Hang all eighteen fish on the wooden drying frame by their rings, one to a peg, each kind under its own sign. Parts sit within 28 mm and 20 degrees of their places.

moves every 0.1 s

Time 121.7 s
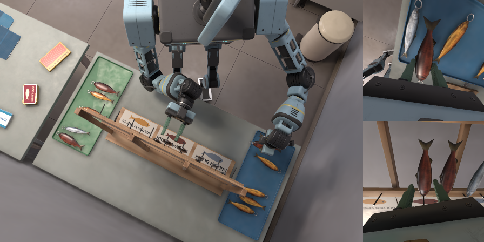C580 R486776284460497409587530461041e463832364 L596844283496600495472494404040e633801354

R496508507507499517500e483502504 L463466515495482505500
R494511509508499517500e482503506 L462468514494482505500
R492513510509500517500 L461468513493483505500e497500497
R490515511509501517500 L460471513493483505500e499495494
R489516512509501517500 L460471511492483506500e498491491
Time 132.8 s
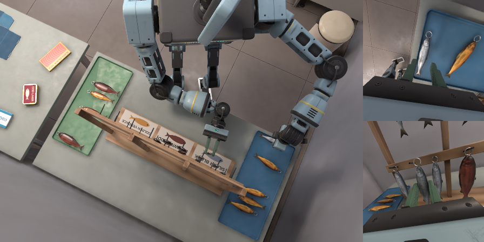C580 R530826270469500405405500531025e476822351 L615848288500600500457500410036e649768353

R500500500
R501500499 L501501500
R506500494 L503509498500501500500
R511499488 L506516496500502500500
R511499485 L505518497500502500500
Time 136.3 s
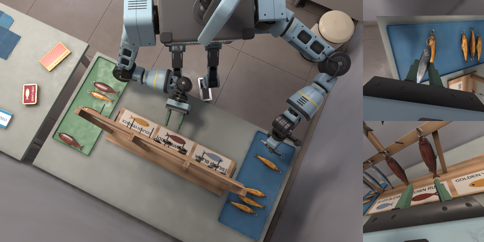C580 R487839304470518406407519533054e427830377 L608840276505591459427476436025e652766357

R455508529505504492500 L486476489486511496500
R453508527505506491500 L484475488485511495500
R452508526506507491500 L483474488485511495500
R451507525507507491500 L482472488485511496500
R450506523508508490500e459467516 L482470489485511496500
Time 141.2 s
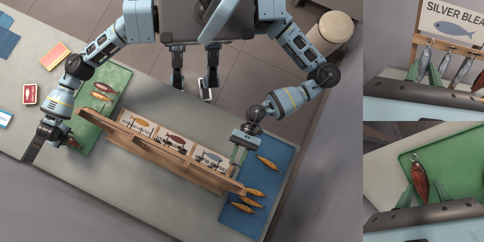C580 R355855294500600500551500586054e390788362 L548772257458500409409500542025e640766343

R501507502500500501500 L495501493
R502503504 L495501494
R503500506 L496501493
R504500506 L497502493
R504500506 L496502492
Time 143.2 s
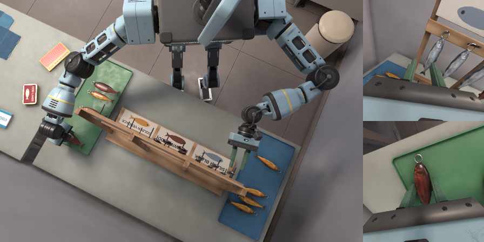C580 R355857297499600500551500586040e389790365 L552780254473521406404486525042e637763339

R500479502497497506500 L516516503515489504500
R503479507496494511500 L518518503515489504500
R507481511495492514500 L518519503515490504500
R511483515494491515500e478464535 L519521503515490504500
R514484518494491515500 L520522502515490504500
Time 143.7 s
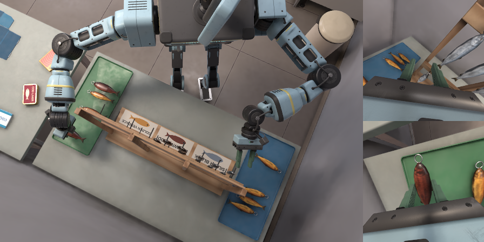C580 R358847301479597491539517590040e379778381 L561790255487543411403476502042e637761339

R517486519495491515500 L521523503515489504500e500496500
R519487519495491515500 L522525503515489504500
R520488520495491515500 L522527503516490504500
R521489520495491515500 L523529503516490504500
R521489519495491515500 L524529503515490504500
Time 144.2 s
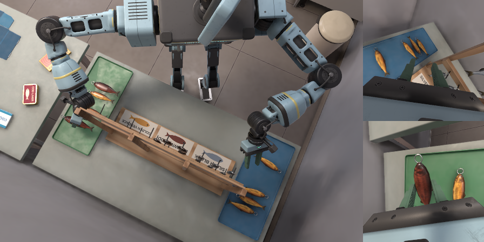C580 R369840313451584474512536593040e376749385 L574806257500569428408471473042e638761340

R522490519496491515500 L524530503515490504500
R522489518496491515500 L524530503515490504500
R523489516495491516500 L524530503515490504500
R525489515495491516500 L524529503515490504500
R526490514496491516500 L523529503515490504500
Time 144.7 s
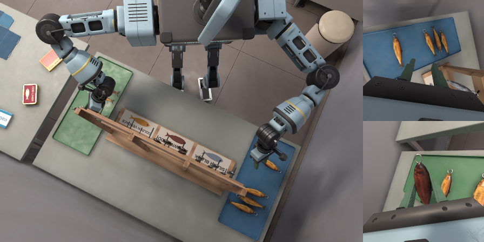C580 R382834322435564458484542589040e376747385 L588822258506587451418476448042e638764341

R527490512496491516500 L523528503515490504500
R529490511496491516500 L523527502515490504500e493505495
R531490509496491516500 L522527502515490504500e491506494
R533491508496491517500 L521527503515490504500e490509494
R536492506497491517500 L521528503515490505500e487511492
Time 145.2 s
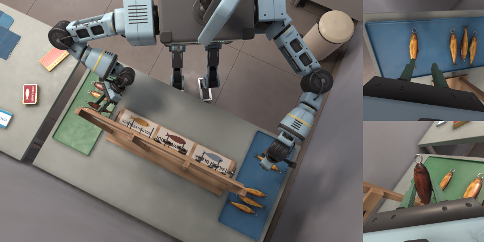C580 R398829327429542444459540582040e376772391 L599836259505597476430487430042e634769338

R539492502497491517500 L519526502514490505500
R543493498497490517500 L515522502513491504500
R547495495498490516500e531561512 L511519503511493503500
R550495492498490516500e539561517 L507513501507496502500
R551495488498490515500e544557517 L504507501504497501500
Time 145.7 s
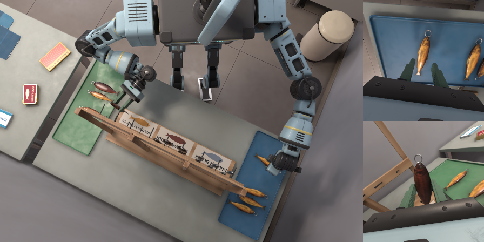C580 R425825325432516428433525569040e392806398 L607848260500600499442499419042e625774334

R552496484498490514500e547550514 L502503501
R552498480499490513500e550544512
R551499476500491511500e548535502
R550500473500491509500e541526488
R549501471500491508500e535520478
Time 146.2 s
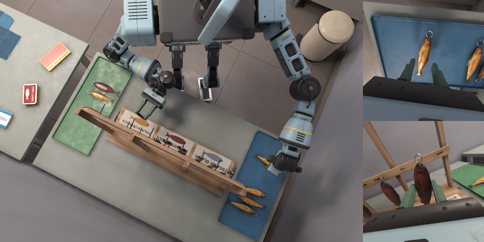C580 R453825313443502418418510557040e418828400 L607848260500600500443500418042e624775333

R548503469501492507500e533516473
R547504467501492505500e533513471
R544504467501493504500e531509472
R541505467501493503500
R535504470501493502500
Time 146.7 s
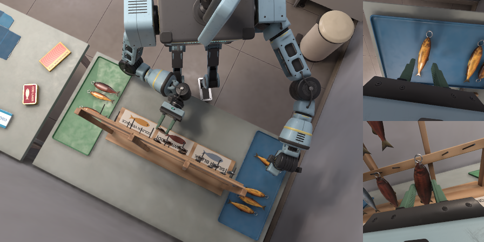C580 R475826297452499412412502548040e436835386 L607848260500600500443500418042e624775333

R527503476501494502500
R517502485501496501500
R507501493
hold
hold
hold
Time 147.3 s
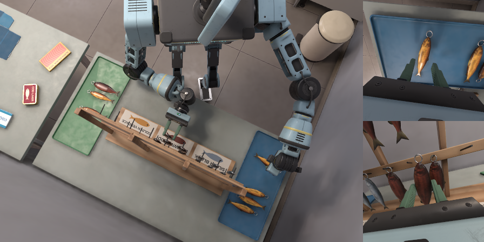C580 R483827290457500410410500543040e442835380 L607848260500600500443500418042e624775333

R508501495 L505508497500501500500
R516501490501500501500 L509516495500502500500
R514501487 L506518496
R507501487 L502515498
R500502489 L500512500
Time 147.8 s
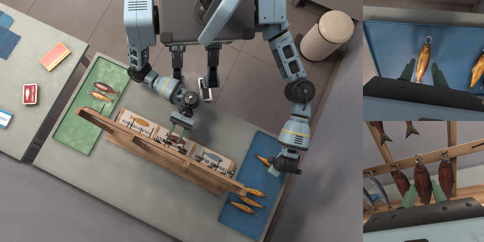C580 R488828285457500410410499543040e447835376 L610855258500600500441500419042e620778332

R497502491 L500510501500500500500
R496501492 L500509500
R496501492 L500507500
R496502491 L500503500
R496503491 L500500500500500500486
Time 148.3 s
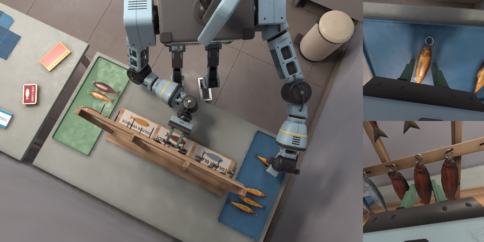C580 R486828281457500410410499543040e447834374 L610859258500600500441500419042e618781332

R496504492
R497504493500500500509 L501500499
R498502496
L500498500
R500501500 L500491500499500499500
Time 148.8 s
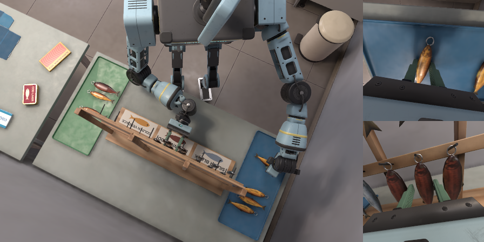C580 R485830277457500410410499543049e446834372 L610859258500600500441500419030e617781332

R501501501 L502483499497500498500
R504500509 L504481501492500494500
R507500516500498500500 L506482505488500491500e537484517
R506500515501493498500e485500508 L508482511486501490500e538483521
R502501510503488496500 L510482515486501489500e535484523
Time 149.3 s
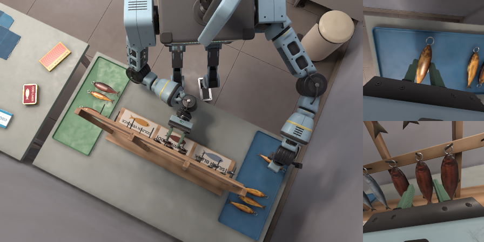C580 R487830282462501408408500538049e444835375 L612849260512598483440494420030e633773339

R494501512507486494500 L511481520485501489500
R487503519511487493500 L512482525486502489500
R479505525514491492500 L515482530487503488500
R472508528516496492500 L517485533487503488500
R466511528517501493500 L520488537487503488500
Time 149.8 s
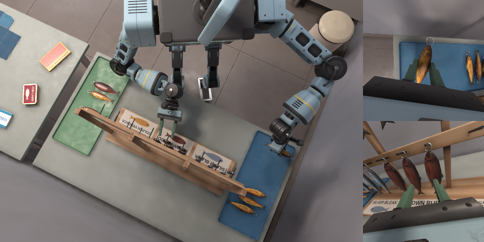C580 R478833293482526405402507521049e424831385 L620840275531585458435486425030e650768355

R461513528517504493500 L520489540487504487500
R458515527517505492500 L519490542487504487500
R456517525516507492500 L518489543488504487500
R454518523516508493500 L518488543488504487500
R454518522516509493500 L517487543488505487500
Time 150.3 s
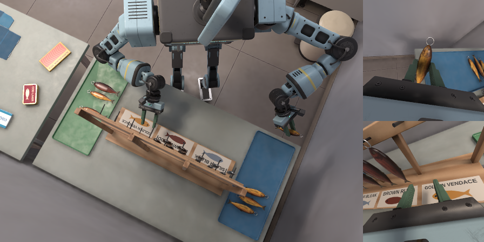C580 R455841308479556420407513534049e405820397 L631834298545563437426485434030e662767377

R454517521515509492500 L516486544487506487500
R454516521515509492500 L516484544487506487500
R457513520515510492500 L515483544488506488500
R461509519515511492500 L514483544488506488500
R465503519514511492500 L515482544488506487500
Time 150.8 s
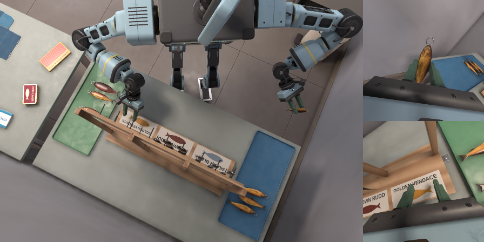C580 R431848319477579443417515554049e388800403 L639826323548536420417489446030e667762402

R470499519514511492500 L514481544487506487500
R475495520514511491500 L513480544488507488500
R479491521514511491500 L513481541489507489500
R483486521513511491500 L511484535490506490500
R487482521513511492500 L508488527492505492500
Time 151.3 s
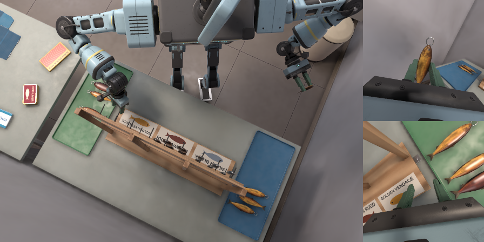C580 R418844330483594469433512573049e379782406 L647816346543508410410497457030e666751419

R490480522513511491500 L506491519494504494500
R492478522512512491500 L504494512496502496500
R494477523512512491500 L502497506
R495477522511511492500
R496481519509508493500
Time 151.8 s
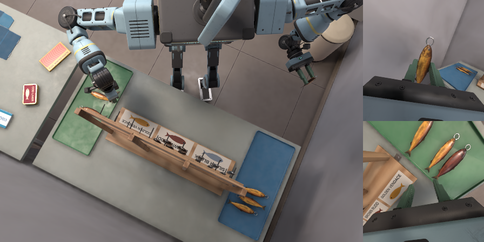C580 R415832343496600494451504587049e381784415 L649813353540500408408500460030e665748421

R496486515507506495500
R497493508
R499498502
R500500500
hold
hold
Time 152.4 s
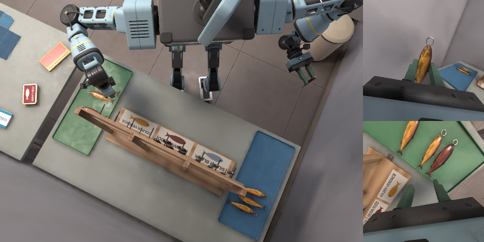C580 R414828347500600500456500590049e382785417 L649813352540500408408500460030e665748421

B501501494
B502502485
B502504474
B503506463
B504507453
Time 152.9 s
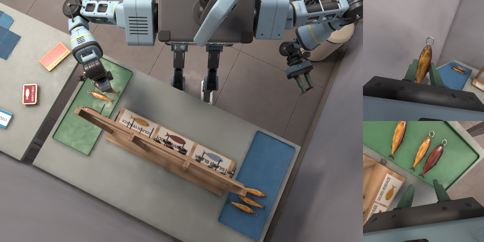C580 R410828356500600500465500593049e385785426 L644813340531500405405500469030e667748409

B506508445
B506509438
B507510432
B507510427
B508511424
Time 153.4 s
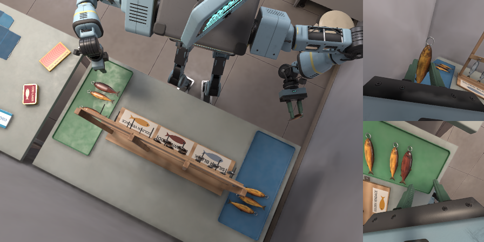C580 R404828382500600500489500599049e397785455 L627813307506500400400500494030e666748371

B508511422
B508511422
B508511424
B507510427
B506510431
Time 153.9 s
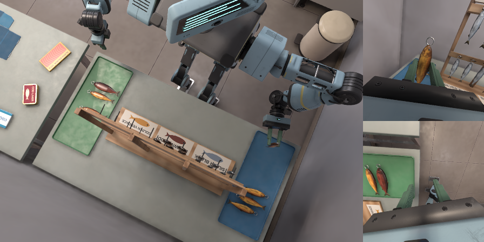C580 R405828409500600499516500599049e420785485 L600813279480500402402500520030e653748326

B506509437
B506508444
B505507453
L499500500500501500500 B504506462
B502504472
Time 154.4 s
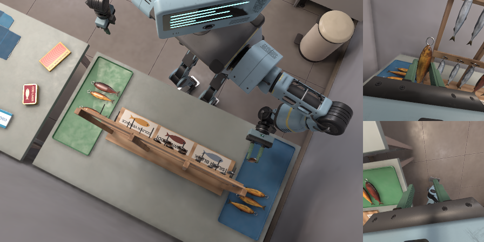C580 R410828430500600500535500594049e440785501 L575813263460500408408500540030e637748298

B501502482
hold
L500499501
hold
hold
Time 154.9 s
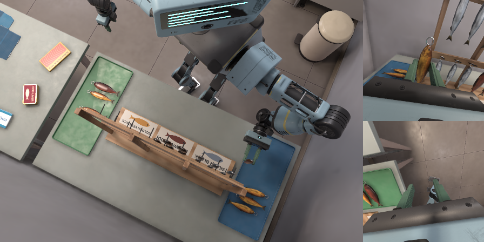C580 R411828433500600500538500592049e443785503 L571813261457500410410500543030e634748294

hold
R502512494500500499500 L492501503
R504525486499501498500 L484501506
R505534479 L477502509
R506537474499501499500 L473503510499501501500
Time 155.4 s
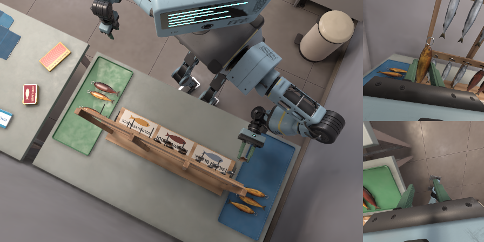C580 R413840426502600499539500592049e438783501 L564814264457500410410500543030e631753290

R505529475e467484484 L474504510
R503518478499500499500e467480482 L478503509
R501512480e475491483 L480502508
R500510481e488512485 L480502508499500501500
R500510479e500534484 L478503509
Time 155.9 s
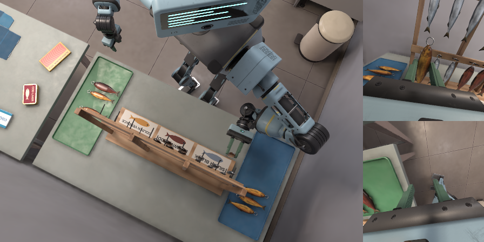C580 R414849415503600499540500592049e424780492 L551815269456498410410499544030e622765282

R498507471e506552476 L472503511e479529488
R496503463e503555465 L467505513500501500500e476535490
R493500457e495545457 L462507516500501500500e472540492
R489495452500501500500 L456506517499501501500e468547497
R486493449e482520447 L453507519e468551505
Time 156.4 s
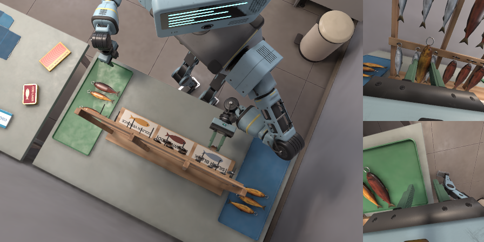C580 R411850396503600499540500592049e423805472 L533818277455496411411499545030e608786277

R484492448e478507448 L452508521e469552512
R482492449500499501500e479500449 L451508521500501500500e470551519
R482494452e482497452 L451509521e472550525
R483497458500500502500e489498458 L452508521e472547531
R487500468500500503500 L452508522e472544536
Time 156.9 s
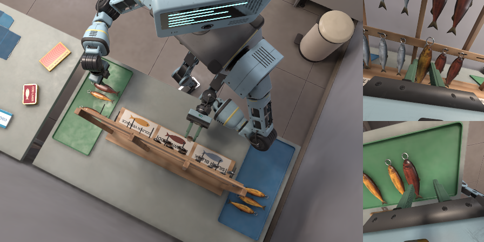C580 R401847368502600500540499592049e413806444 L504822289455496411411499545030e591814289

R492502480 L452508522e472541541
R496502492 L452508522501501500500e470537544
L452506522e463528537
L451504521
L449501519500501499500
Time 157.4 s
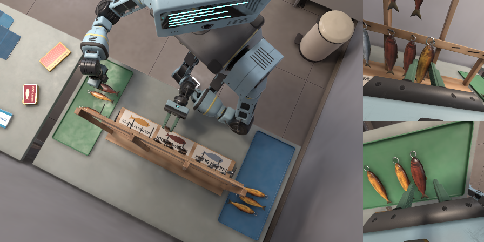C580 R399848364500600500540500592049e413806439 L481825300456496410410499544030e572831310

L449499517501501499500
L451500517
L453501515501500499500e454500518
L458501513502500498500e459497515
L467502509
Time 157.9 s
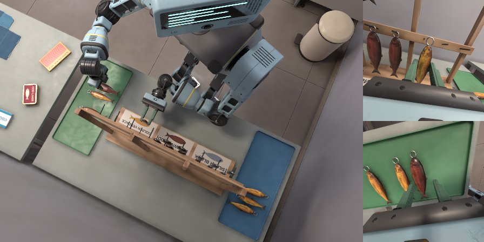C580 R399848364500600500540500592049e413806439 L453825309456499410410500544030e546833321

L479502506
L491501502
hold
hold
hold
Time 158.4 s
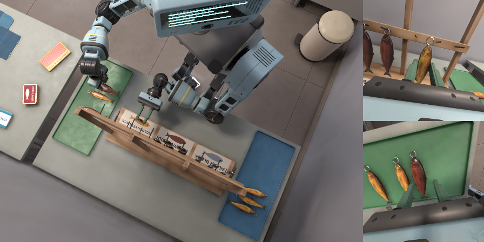C580 R399848364500600500540500592049e413806439 L449825310455500410410500545030e542832323

R494509498 L491499501
R489518496501501500500 L483497502
R491520496 L481497499
R496517498 L484499496
R500514500 L489500495501500500500
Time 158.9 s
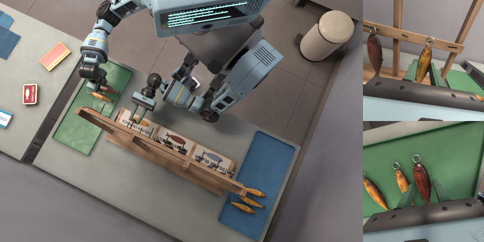C580 R396856363500600501541499591049e414808437 L441825309456500410410500544030e536830325

R500511500 L493500494
R500508500 L495501493
R500506500 L496501493
L496501493
R500501500500500501489 L496502492
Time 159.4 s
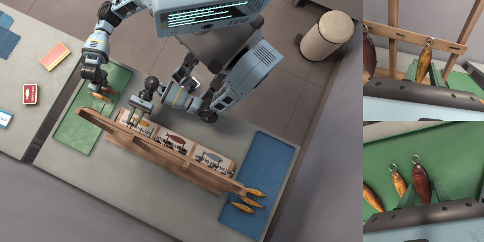C580 R396859363500600501541499591049e415809437 L438825306455500410410500545030e534829324

L497503492
R499500500 L497503492
L496503493
R499499500 L496502494499500500510
R500491500499499501500 L498502496
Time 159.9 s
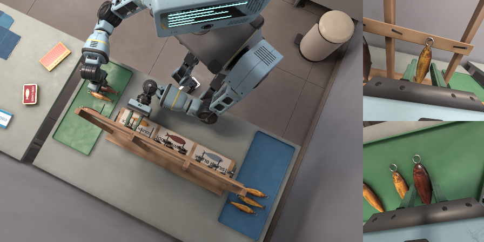C580 R395859363499600501540500591040e415809437 L436827302456500410410500544040e533829322

R502482499498498503500
R506479495497494507500
R510481492495491511500 L501500502
R513482490494489513500 L505501509
R515482488494489514500 L511501516
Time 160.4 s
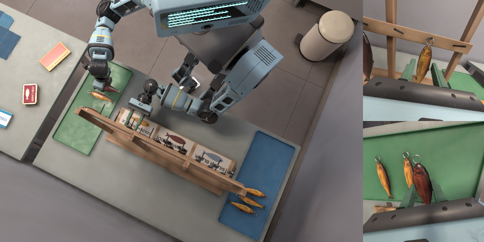C580 R400848359482598491525513596040e413807440 L438827304456500410410500544040e533829323

R516481487494489514500 L525503510501499500500
R516480486494489514500 L540505499502498500500e531509491
R517479485494489514500 L549507492502497500500e539509487
R518479484494489514500 L553508490503496500500e543507488
R518479485494489514500 L554508489504495500500e544506490
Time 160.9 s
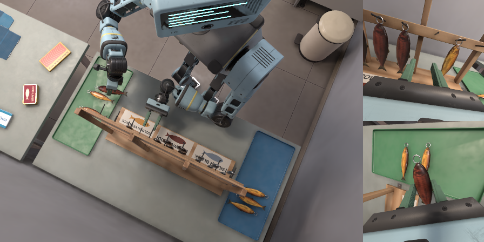C580 R408838352462589476502526596040e413807438 L459830303459503409409499541040e551833319

R519478484494489514500 L554508488505494501500e543503492
R520478483494489514500 L555509486505493501500e546503500
R521477482494490514500 L554508485505492501500e548502507
R522477482494490514500 L554508486506491501500e548501512
R522475480494489515500 L554507485506491502500e547497512
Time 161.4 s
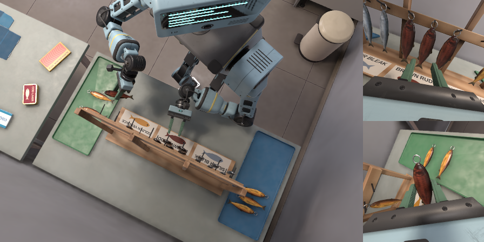C580 R421825342445571456471534590040e414808431 L491835294473514405404493527040e577835320

R523475480494489515500 L554508484507490502500
R525473479494490514500 L554508483508490502500e543491507
R526472478494490514500 L554508483508489502500e543489511
R527472477494490515500 L554507483508489502500
R528471477494490515500 L553507482509488503500e538484507
